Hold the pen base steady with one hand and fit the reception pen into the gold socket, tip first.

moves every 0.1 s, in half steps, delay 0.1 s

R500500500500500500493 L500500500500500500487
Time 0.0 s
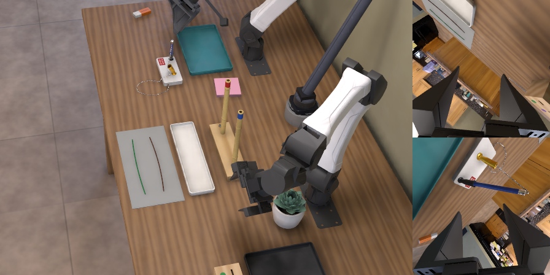C547 R495821660437573474481452414075 L535820502427566514532552421075

R502500499501496502500 L490490510496506501500
R502500499505488504494 L475476524489514502484
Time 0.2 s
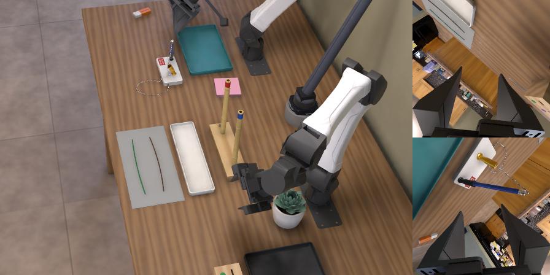C547 R495821660437573474481452414068 L535820502427567514532552420062

R502500496510478508500 L456458542482526505500
R504500495515470511493 L439444556474536508488
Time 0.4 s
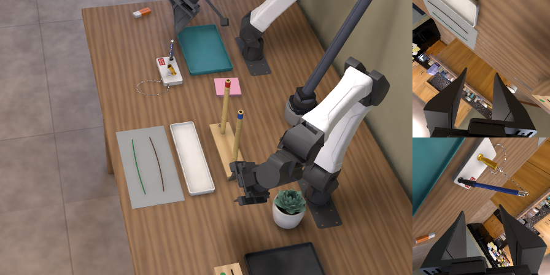C547 R495821659437572472486454412062 L532818505427566515527549417050

R505500494516466513500 L426434565469544511500
R507500493516464513494 L418432571468546510487
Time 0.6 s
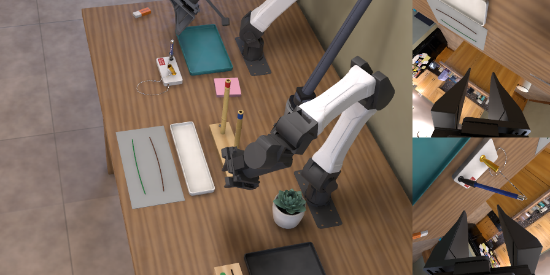C547 R495821659437571470496458409055 L526812510427566519514541410038

R506500491517464515500 L419432572468546510500
R504502492517464515493 L424432574468544510488
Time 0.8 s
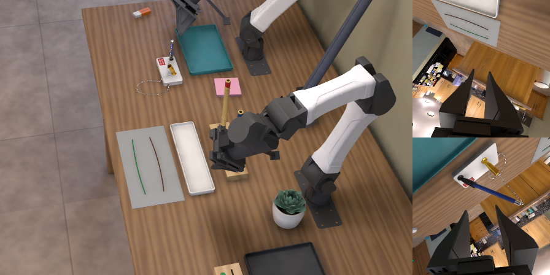C547 R496821658438570466509463408049 L518806517428566523499532405025

R503504493520466518500 L433436575466546511500
R500504493522468519494 L438442579466546511487
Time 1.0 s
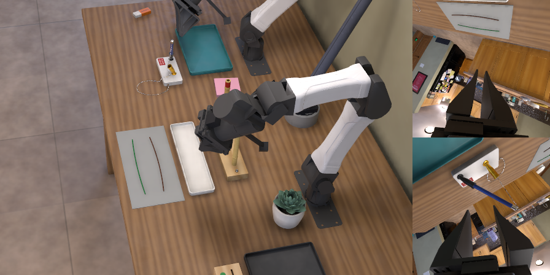C547 R496821658438569463521469407042 L511799523430566527484522404013

R497504492525472522500 L442452586466546514500
R494504492526476524500 L447460592467546515500
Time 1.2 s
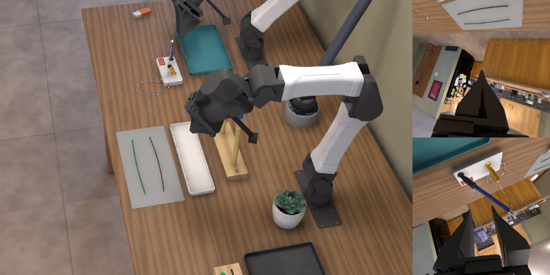C547 R496821657438568462532477408036 L505794531431566530469511406000

R494504492525478526500 L455470596468544517500
R496504491525476526500 L463476602469544519500
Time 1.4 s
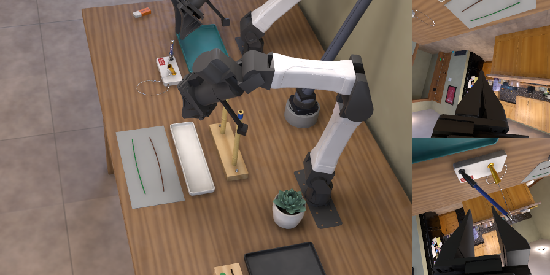C547 R496822656435566462540488409036 L500790539433566533455499411000

R498502489526474524500 L472486611469544521500
R499500488525474522500 L480492620470546523500
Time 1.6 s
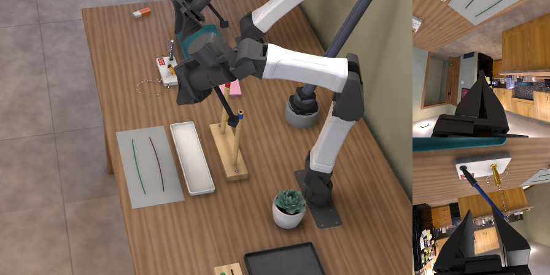C547 R496822655433564462548498412036 L497788549434565536443487419000

R501498487525472522500 L490502623471544525500
R501498487525472522500 L497510623474542525500
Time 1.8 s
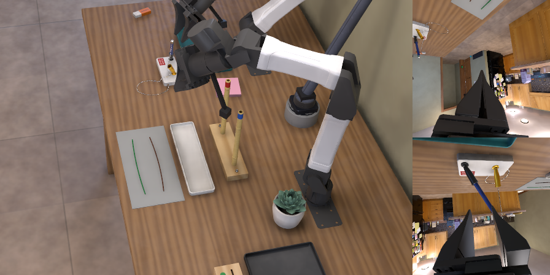C547 R496822654432562461555509417036 L495788560435564540433475430000

R501498487525472522500 L503518624475540527500
R498496487525472522500 L506524622476540526500
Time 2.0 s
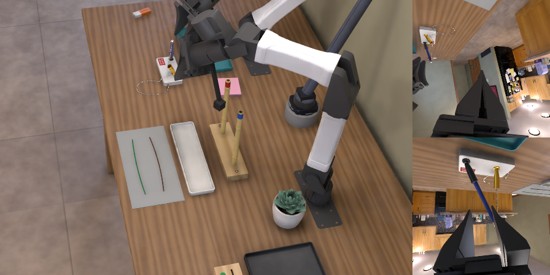C547 R496822653431560460561519423036 L495789572435562543427464442000

R499498488521474520500 L507528621476538526500
R500498490518478516500 L509528622476538526500
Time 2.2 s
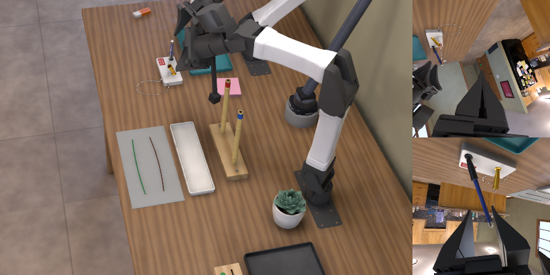C547 R496822652431558458566529431036 L495791583436560547424454454000

R501500494512486511500 L509534622476538526500
L508540618478538527500
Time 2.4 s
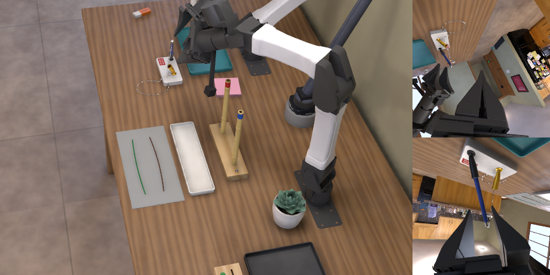C547 R496822651431557456569536437036 L496794595436559550423445467000

L508554608477538530500
L510566600478536532500
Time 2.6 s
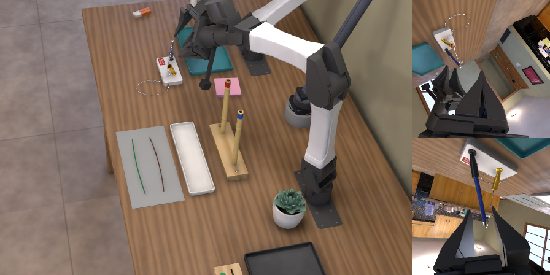C547 R496822651431557456570537439036 L497798605438557554425436481000

L509582588481534532500
L507594578483532531500
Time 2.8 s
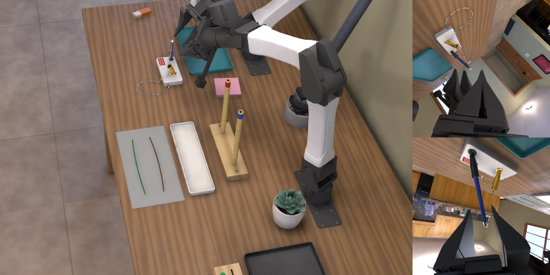C547 R496822651431557456570537439036 L498804614438555557431428494000

L509604569484530533500
L510606561485528532500
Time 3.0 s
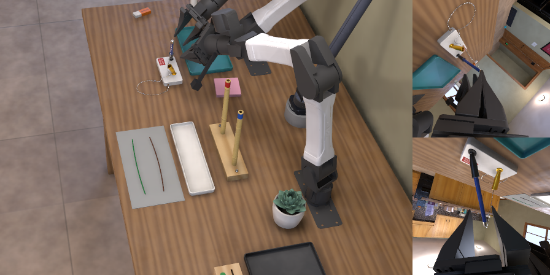C547 R496822651431557456570537439036 L498814622439552560439421505000

L508596550488524528500
L504580541490520524500
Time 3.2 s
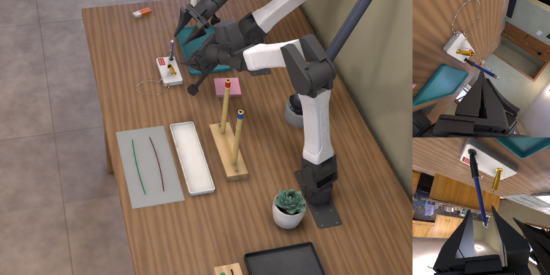C547 R496822651431557456570537439036 L499823627439548563448416514000

L501552526494514516500
L502528513496508508500
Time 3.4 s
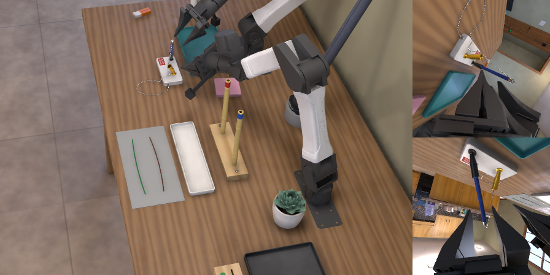C547 R496822651431557456570537439036 L499830631440546565455413519000

hold
hold
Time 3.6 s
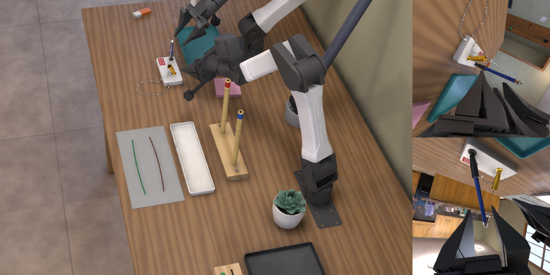C547 R496822651431557456570537439036 L499832631440546566457412521000

R497500499 L499502503
R493504497 L497512507
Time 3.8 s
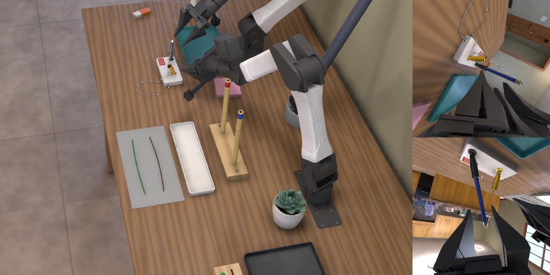C547 R496822651431557456570537439036 L499832631440546566456413521000

R489510495498498501500 L493524512501500497500
R484514491 L489536515498500494500
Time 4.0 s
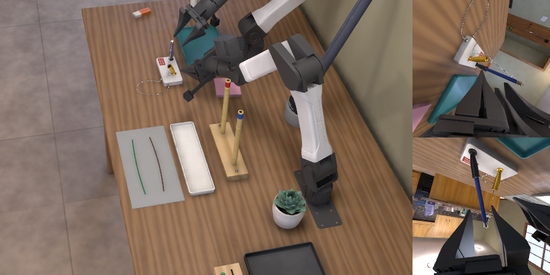C547 R496822650431557456570538439036 L499833632440546566456413521000

R479518487498496501500 L486542519497498492500
R475518485498498501500 L489542515498498494500
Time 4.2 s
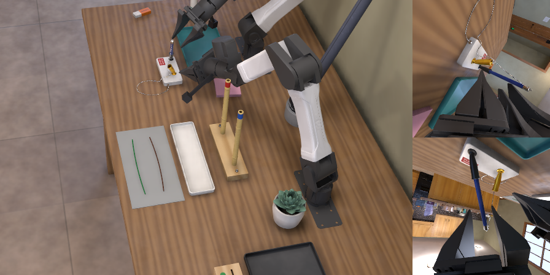C547 R494823649431557455570537439036 L498837633441548565454414522000

R475518485 L491540508
R478516486 L496532505
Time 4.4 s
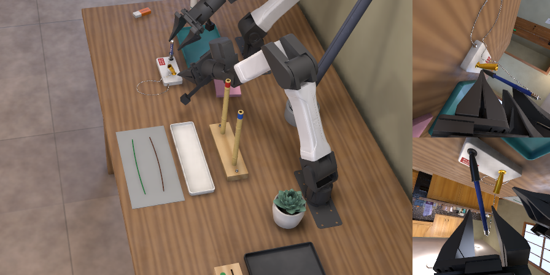C547 R492825648431556454570537439036 L497841635441549565453415522000

R482514488 L498524501499500498500
L502524496497500495500
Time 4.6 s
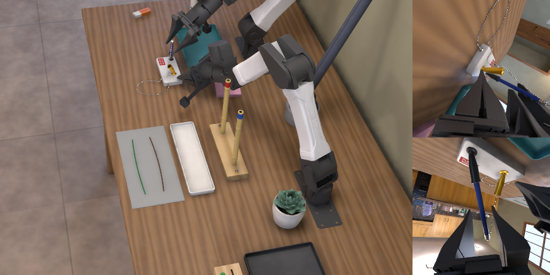C547 R490827647431556454570537439036 L496844635442549564452415522000

L507532493494500492500
L513540487490500490500
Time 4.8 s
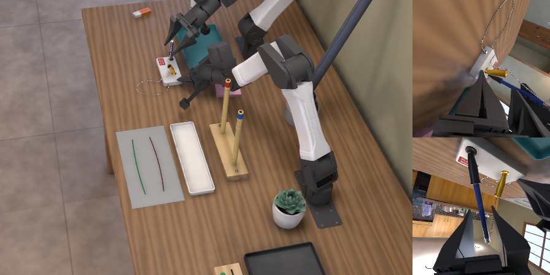C547 R489827646431556454570537440036 L497845635442551564452416523000

L518550480487500485500
L519552478484500484500
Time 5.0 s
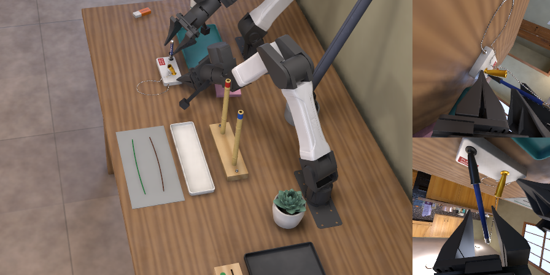C547 R489827646431556454570537440036 L497846635442550564452416523000

hold
hold
R499500498500500500479
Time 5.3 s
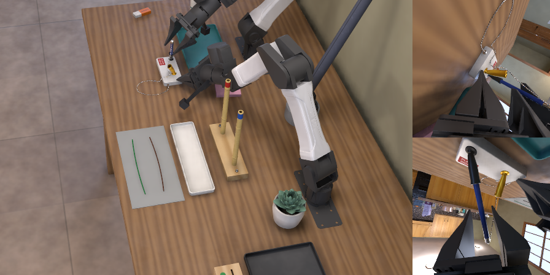C547 R489827646431556454571537440036 L497846635442550564452415523000

R499500498499500498464
hold
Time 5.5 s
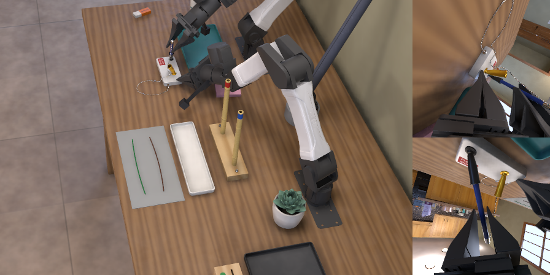C547 R489827646431556454571537440010 L497846635442550564452415523000

hold
hold
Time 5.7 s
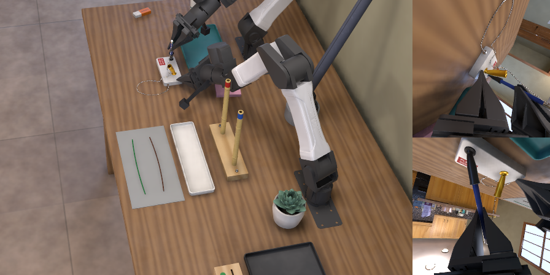C547 R489827646432557454571536439008 L497846635442550564452415523000

R501498497
R502488492
R501476487
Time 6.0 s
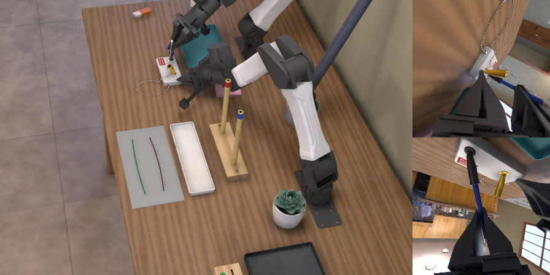C547 R489827646432557454571536440008 L496846635442550564452415523000

R503460479
R501450473499502498500
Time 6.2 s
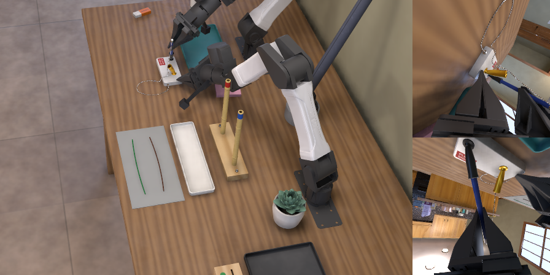C547 R489825645432556454571536440008 L496846635442550564452415523000

R496448466498504494500
R488454462494506487500
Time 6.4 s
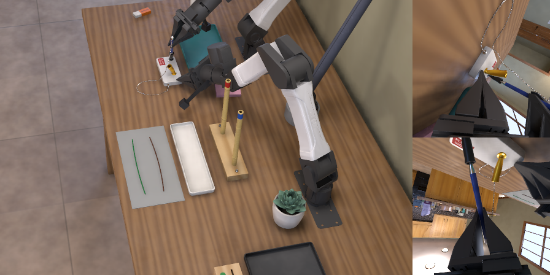C547 R489820642432557454571536439008 L496846635442550564452415523000

R480470460488508479500
R474486462485510471500
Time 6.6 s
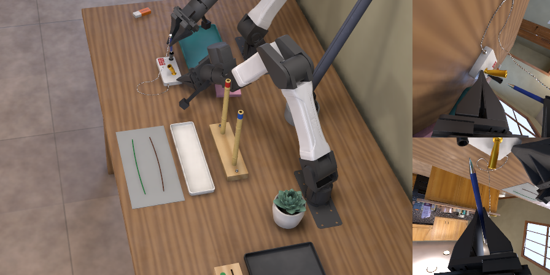C547 R488816638433559454571531437008 L496846635442550564452415523000

R469498465484512470500
R469502468484512470500
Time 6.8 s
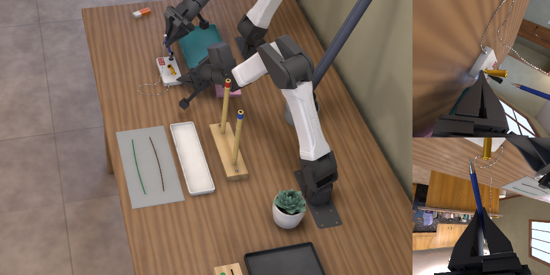C547 R486815635438563453571521433008 L496846635442550564452415523000

R470506470484512470500
R473510475485510471500
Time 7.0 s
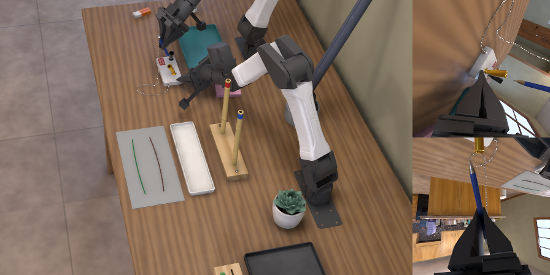C547 R483815632442566452570511430008 L496846635442550564452415523000

R487516487489506481500
R498518497
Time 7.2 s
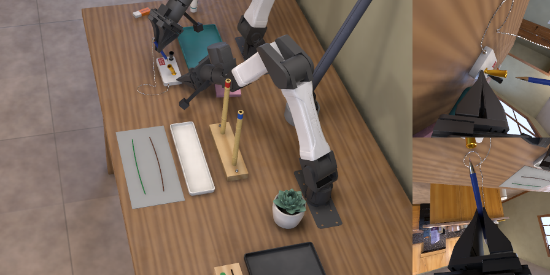C547 R480816629446569451568502427008 L496846635442550564452415523000

R504512502498502497500
R503508501
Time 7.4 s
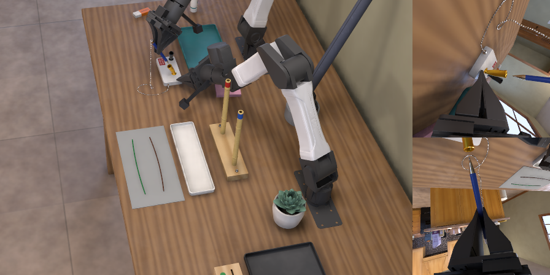C547 R480818630448569451568499427008 L496846635442550564452415523000

hold
hold
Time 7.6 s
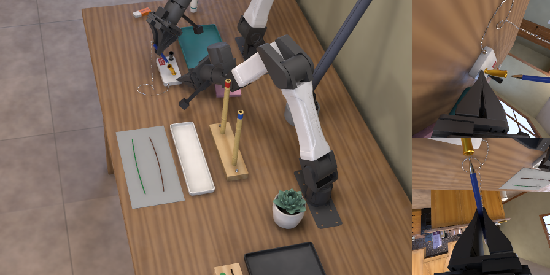C547 R481819630448570451568499426008 L496846635442550564452415523000

hold
hold
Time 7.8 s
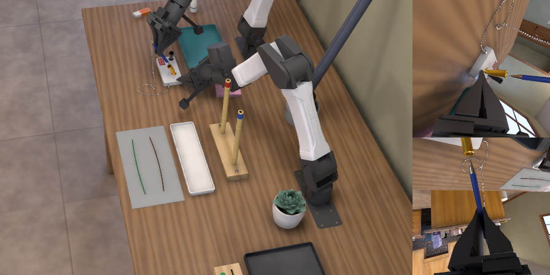C547 R481819630448570451568499426008 L496846635442550564452415523000

hold
hold
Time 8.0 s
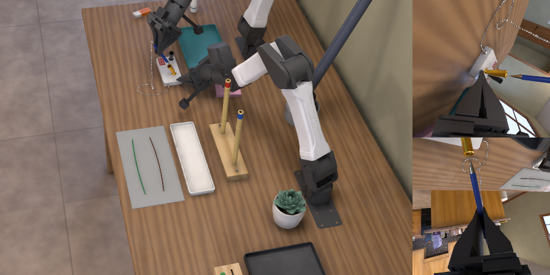C547 R481819630448570451568499426008 L496846635442550564452415523000

hold
hold
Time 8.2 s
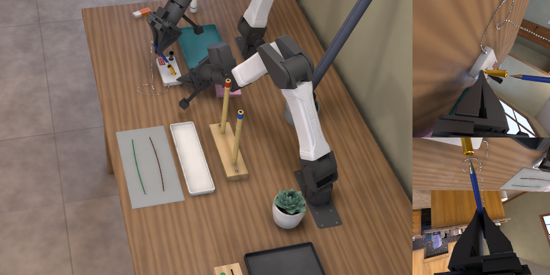C547 R481819630448570451568499426008 L496846635442550564452415523000

hold
R500504500
